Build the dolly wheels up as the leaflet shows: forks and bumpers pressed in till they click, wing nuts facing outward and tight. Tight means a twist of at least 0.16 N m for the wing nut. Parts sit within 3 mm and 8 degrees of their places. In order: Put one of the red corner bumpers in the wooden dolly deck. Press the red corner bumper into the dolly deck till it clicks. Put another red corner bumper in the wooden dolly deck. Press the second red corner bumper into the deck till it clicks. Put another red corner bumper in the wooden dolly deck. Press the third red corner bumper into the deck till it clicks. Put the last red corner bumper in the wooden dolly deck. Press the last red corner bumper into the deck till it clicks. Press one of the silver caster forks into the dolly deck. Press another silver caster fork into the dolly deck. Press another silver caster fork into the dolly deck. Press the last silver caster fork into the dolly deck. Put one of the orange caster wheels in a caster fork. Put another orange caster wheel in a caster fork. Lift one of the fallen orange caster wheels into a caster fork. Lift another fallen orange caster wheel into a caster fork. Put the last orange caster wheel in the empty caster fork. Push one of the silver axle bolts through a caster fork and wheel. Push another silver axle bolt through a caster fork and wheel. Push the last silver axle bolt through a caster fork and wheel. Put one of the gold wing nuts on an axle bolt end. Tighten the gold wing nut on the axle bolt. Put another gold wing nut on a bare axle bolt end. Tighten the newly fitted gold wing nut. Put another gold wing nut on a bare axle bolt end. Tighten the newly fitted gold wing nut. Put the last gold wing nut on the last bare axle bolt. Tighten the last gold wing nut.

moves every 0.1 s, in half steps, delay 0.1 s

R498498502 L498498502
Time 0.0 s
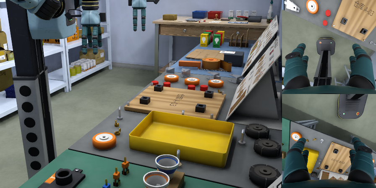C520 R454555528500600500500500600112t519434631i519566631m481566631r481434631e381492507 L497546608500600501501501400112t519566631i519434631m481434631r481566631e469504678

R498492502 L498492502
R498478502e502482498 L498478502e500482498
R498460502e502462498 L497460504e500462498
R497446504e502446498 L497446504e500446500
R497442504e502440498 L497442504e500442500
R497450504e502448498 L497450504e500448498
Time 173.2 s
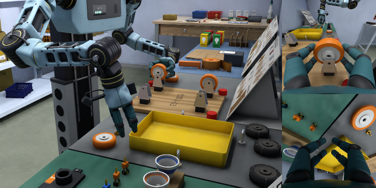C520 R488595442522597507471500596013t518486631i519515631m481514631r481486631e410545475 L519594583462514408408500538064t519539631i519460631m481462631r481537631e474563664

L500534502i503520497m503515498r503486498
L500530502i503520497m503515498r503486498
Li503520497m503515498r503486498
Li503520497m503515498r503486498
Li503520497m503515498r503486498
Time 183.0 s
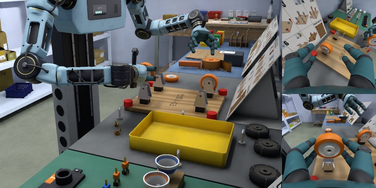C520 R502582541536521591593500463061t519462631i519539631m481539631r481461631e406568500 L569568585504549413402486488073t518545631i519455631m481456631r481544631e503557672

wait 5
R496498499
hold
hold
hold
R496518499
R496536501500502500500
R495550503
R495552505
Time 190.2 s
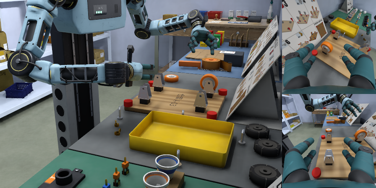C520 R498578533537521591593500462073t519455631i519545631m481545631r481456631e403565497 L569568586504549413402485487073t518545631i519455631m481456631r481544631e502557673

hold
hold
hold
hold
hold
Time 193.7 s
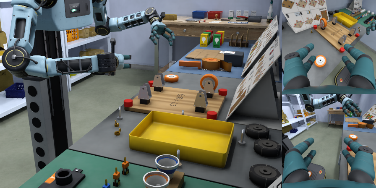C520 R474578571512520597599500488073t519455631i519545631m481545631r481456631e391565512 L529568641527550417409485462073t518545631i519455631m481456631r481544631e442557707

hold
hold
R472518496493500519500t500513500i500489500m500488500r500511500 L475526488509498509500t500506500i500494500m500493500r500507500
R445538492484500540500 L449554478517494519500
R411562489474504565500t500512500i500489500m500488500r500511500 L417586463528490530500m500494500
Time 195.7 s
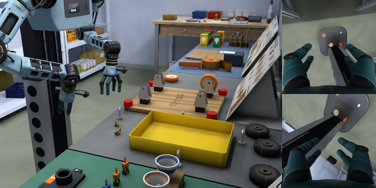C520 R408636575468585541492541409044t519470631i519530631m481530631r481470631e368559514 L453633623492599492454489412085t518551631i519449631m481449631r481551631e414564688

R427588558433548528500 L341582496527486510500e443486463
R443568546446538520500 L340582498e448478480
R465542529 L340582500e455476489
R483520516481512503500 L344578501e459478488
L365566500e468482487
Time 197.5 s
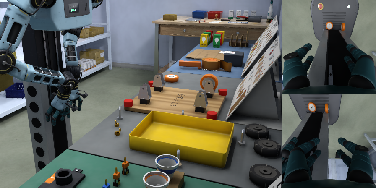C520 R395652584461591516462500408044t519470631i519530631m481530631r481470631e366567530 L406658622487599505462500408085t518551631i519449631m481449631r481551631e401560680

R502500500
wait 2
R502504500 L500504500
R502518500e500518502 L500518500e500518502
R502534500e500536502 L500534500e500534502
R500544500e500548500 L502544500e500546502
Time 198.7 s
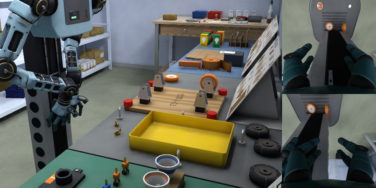C520 R395659584461591516462500408044t519470631i519530631m481530631r481470631e366574530 L406666622487599505462500408085t518551631i519449631m481449631r481551631e401567680

hold
Le515508508
L502500498e543522523
Le574534531
Le594540532
Le603540528
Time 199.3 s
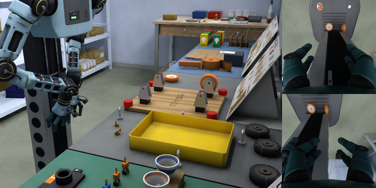C520 R395659584461591516462500408044t519470631i519530631m481530631r481470631e366574530 L406666621487599505462500408085t518551631i519449631m481449631r481551631e406570682

Le600536519
hold
hold
hold
L500500502
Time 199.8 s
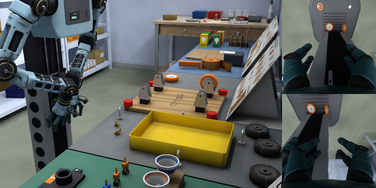C520 R395659584461591516462500408044t519470631i519530631m481530631r481470631e366574530 L406666622487599506461500408085t518551631i519449631m481449631r481551631e421576686

hold
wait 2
R500502500
R500508500e502508500 L500506500e506508501
R500516500e502516500 L500514500e506516501
R502526500e502526500 L502526500e506528501
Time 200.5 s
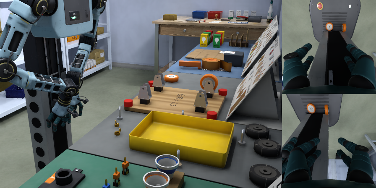C520 R395660584461591516462500408044t519470631i519530631m481530631r481470631e366574530 L406666622487599505462500408085t518551631i519449631m481449631r481551631e422576686

R502534500e500536500 L502536500e502536500
R502544500e500546502 L502546500e500546500
R500554500e502554502 L500556500e500554498
R500564500e503560505 L500564500e501558496
R500568500e503560505 L500568500e501560496
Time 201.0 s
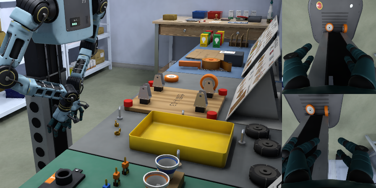C520 R395669584461591516462500408044t519470631i519530631m481530631r481470631e367584530 L406676622487599506462500408085t518551631i519449631m481449631r481551631e423585686

R500568500e503560505 L500566500e501560496
R500562500e502560502 L500562500e500558498
R500560500e502558500 L500558500e500558500
R500554500e500558500 L500554500e500556502
R500556500e500558500 L500556500e500556502
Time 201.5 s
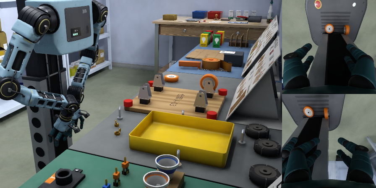C520 R395682584461591516462500408044t519470631i519530631m481530631r481470631e367595531 L406688622487599505462500408085t518551631i519449631m481449631r481551631e423597685

R500556500e500558500 L500558500e500558500
R500558500e500558500 L500558500e500558500
R502558500e502560502 L502560500e500558500
R502558500e502560500 L502558500e500558500
R502556500e500560500 L502556500e500558502
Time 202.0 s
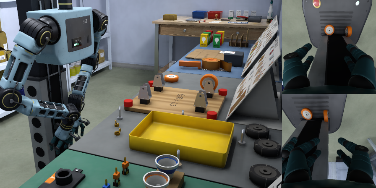C520 R395692584461591516462500408044t519470631i519530631m481530631r481470631e367604531 L406698622487599506462500408085t518551631i519449631m481449631r481551631e423606685

R500558500e500560500 L500558500e500558500
R500558500e500558500 L500558500e500558500
R500556500e500558500 L500556500e500558500
R500558500e502558500 L500558500e500558500
R500556500e500558500 L500556500e500558500
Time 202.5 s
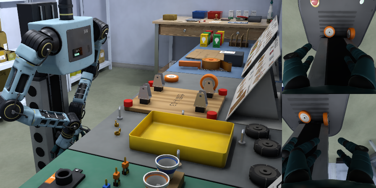C520 R395703584461591516462500408044t519470631i519530631m481530631r481470631e367615531 L406709622487599505462500408085t518551631i519449631m481449631r481551631e423617685

R500560500e502558502 L500560500e500558500
R500556500e500558502 L500556500e500558500
R500558500e500558502 L500558500e500558500
R500558500e500558500 L500558500e500558500
R500558500e502558500 L500558500e500558500
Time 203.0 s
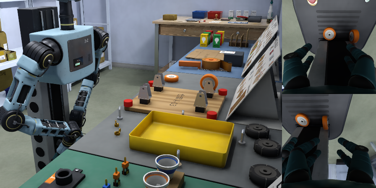C520 R395715584461591516462500408044t519470631i519530631m481530631r481470631e367629531 L406721622487599506462500408085t518551631i519449631m481449631r481551631e423630685

R500556500e502558500 L502556500e500558500
R500554500e500558500 L502554500e500556502
R500556500e500558500 L502556500e500558502
R500558500e500560500 L500558500e500558500
R500560500e502560500 L500560500e500560500
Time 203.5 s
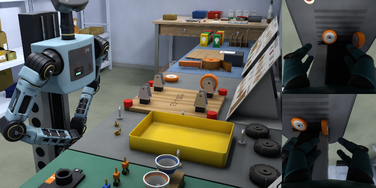C520 R395725584461591516462500408044t519470631i519530631m481530631r481470631e367638531 L406731622487599505462500408085t518551631i519449631m481449631r481551631e423639685

R502558500e502560500 L500560500e500560500
R502556500e500560500 L500556500e500558502
R500550500e498558498 L500550500e499558504
R500542500e496552497 L500542500e499552506
R500534500e498542498 L500534500e499540504
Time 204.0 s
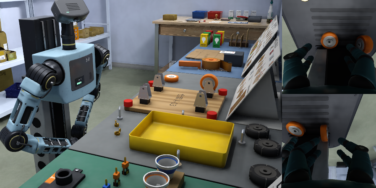C520 R395736584461591516462500408044t519470631i519530631m481530631r481470631e367649530 L406742622487599505462500408085t518551631i519449631m481449631r481551631e423651686

R500522500e500528500 L500522500e500526502
Le500512500
hold
hold
R500520516500494502500 L496530501e484502485
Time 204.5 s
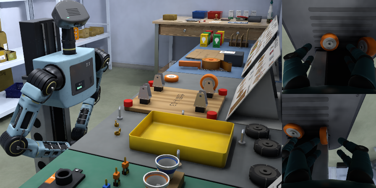C520 R395739584461591516462500408044t519470631i519530631m481530631r481470631e366654530 L406745622487599506462500408085t518551631i519449631m481449631r481551631e423656686

R499538532500488502500 L490556502501498504500e470502471
R496552540502486502500 L485574504e462504460
R492554537500488500500 L485574504501498504500
R488552526 L487566504
R483548518500496500500 L491556505
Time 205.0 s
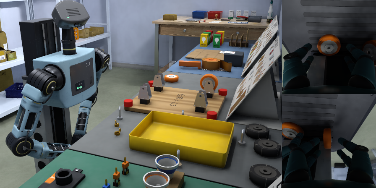C520 R394747590459590513468500405044t519470631i519530631m481530631r481470631e370658535 L404756622485599506462500407085t518551631i519449631m481449631r481551631e418657681

R484542510 L495544503
R487534506 L498532502
R491522503 L500522502
L500512500
R498504500
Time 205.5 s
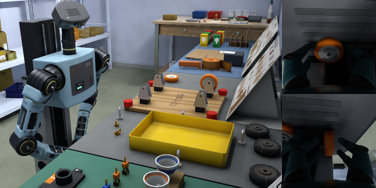C520 R392754591459590513469500405044t519470631i519530631m481530631r481470631e372659540 L403764623485599506463500407085t518551631i519449631m481449631r481551631e418658676

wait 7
L498500500
hold
hold
L500500500
hold
hold
Rt500511500i500488500m500488500r500512500 L502500500t500488500i500511500m500512500r500489500
hold
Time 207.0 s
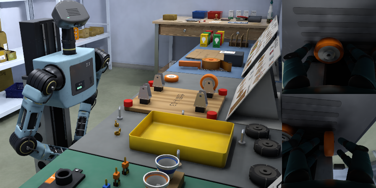C520 R391754591459590513469500405044t519470631i519530631m481530631r481470631e372659540 L403764623485599506463500407085t518551631i519450631m481449631r481551631e418658675

R502498500t500511500i500488500m500487500r500513500 L502500498t500488500i500511500m500511500r500489500
Rt500501500i500497499m500496499r500503499 Lt500495500i500510500m500510500r500489500
Rt500505499i500491498m500490497r500510497 L502500500i500504500m500504500r500497500
R500500500t500510496i500484494m500483493r500517493 Lt500492499i500513499m500512499r500490499
Rt500514495i500480492m500479491r500522491 Lt500485498i500521497m500520497r500482497
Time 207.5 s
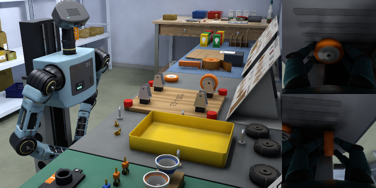C520 R392754591459590513469500405021t519481631i519518630m481518631r481482631e372659540 L403764623485599506463500407065t518540631i519459631m481460631r481539632e418658675

Li500521497
L500500500
Rt500511496m500480491 Li500521497r500484498
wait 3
R502498500
R505492497 L502492498
R509484493 L507482497
R516472488 L515470494
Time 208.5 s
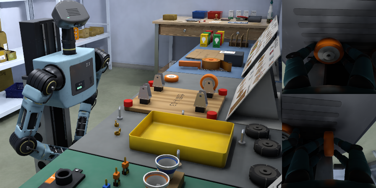C520 R392754591459590513469500405018t519482630i519517630m481517631r481483631e372659539 L403764623485599506463500407063t519539631i519460631m481461631r481537631e418658676

R521462483 L522460491
R526454476 L530452486
R529448470 L535446485
R531444468 L539444484
R531444470e501490466 L539444486e513498518
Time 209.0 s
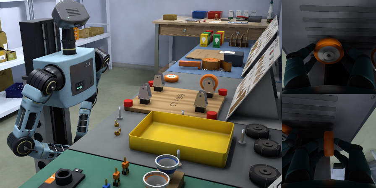C520 R396746587459590513469500405018t519482630i519517630m481517631r481483631e370657535 L408755620485599506463500407063t519539631i519460631m481461631r481537631e418657680

R524460477 L528460490
R514476488
L507492497
hold
hold
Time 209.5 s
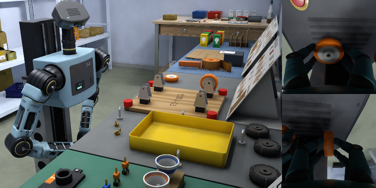C520 R400740584459590513469500405018t519482630i519517630m481517631r481483631e371657531 L412749619485599506463500407063t519539631i519460631m481462631r481537631e420657682

hold
L500498500
R500496500 L500494500
R500488500e498490500 L500488500e500490500
R500480500e498480500 L500480500e500480500
R500470500e500468500 L500470500e500470498
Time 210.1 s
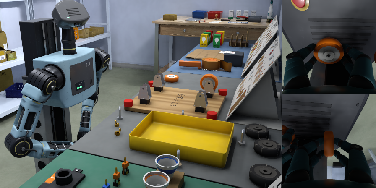C520 R400739584459590513469500405018t519482630i519517630m481517631r481483631e371656531 L413748619485599506463500407063t519539631i519460631m481462631r481537631e420657682

R500460500e500460500 L500460500e500460498
R502450500e500450498 L500450500e500452500
R500442500e498444498 L500442500e500444502
R500434500e496440497 L500434500e497440504
R500430500e496438497 L500430500e497440504
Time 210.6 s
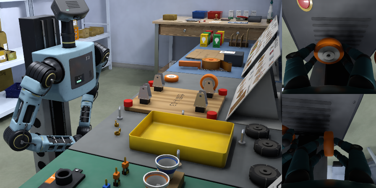C520 R400730584459590513469500405018t519482630i519517630m481517631r481483631e371649531 L412740619485599506463500407063t519539631i519460631m481462631r481537631e420649682

R500434500e498440498 L500434500e500440502
R502436500e498440498 L500436500e500440502
R502440500e500440500 L500440500e500442500
R502440500e500440500 L500440500e500442500
R500440500e500440500 L500440500e500440500
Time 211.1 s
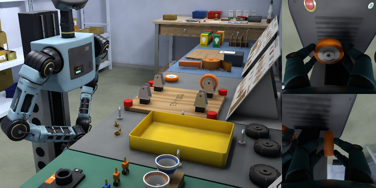C520 R400717584459590513469500405018t519482630i519517630m481517631r481483631e370637531 L412727619485599506463500407063t519539631i519460631m481462631r481537631e420637682

R500442500e500440500 L500442500e500440498
R500440500e500440500 L502440500e500440500
R500438500e500440500 L502438500e500440500
R500440500e500440500 L500440500e500440500
R500438500e500440500 L500438500e500440500
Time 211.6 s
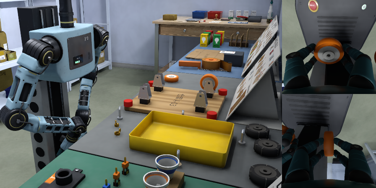C520 R400706584459590513469500405018t519482630i519517630m481517631r481483631e370626531 L413715619485599506463500407063t519539631i519460631m481462631r481537631e420626682

R500440500e500440500 L500440500e500440500
R502442500e500440500 L500442500e500442498
R502440500e500440500 L500440502e500440500
R502442500e500440500 L500442500e500440498
R500438500e500440500 L500438500e500440500
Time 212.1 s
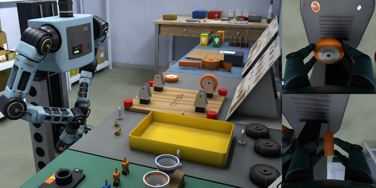C520 R400693584459590513469500405018t519482630i519517630m481517631r481483631e370612531 L412703619485599506463500407063t519539631i519460631m481462631r481537631e420612682

R500440500e500440500 L500440500e500442498
R500438500e498440498 L500438500e500440500
R500438500e500440498 L500438500e498440500
R500440500e500440500 L500440500e500440500
R500442500e500440500 L502442500e500440498
